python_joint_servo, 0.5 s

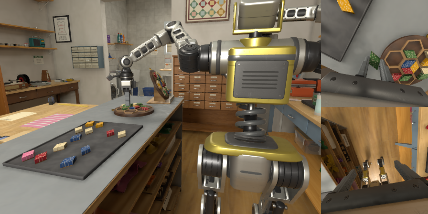R joints 128 28 -101 98 -56 94 -113, 394 -89 295, 0 0 -100, 0 -100 0, 110. L joints 120 20 104 112 70 58 -12, 172 562 90, 0 0 -100, 93 36 0, 29. Torso joints 418. Base. Camera -755 106 313, 93 28 -24, 29 -96 -1
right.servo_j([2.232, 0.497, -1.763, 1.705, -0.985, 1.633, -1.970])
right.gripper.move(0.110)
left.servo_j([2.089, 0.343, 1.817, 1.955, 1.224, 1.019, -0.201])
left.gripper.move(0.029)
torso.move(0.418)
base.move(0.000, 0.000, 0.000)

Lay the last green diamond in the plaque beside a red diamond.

left.servo_j([2.025, 0.120, 1.970, 1.904, 1.241, 1.024, -0.071])
left.gripper.move(0.020)
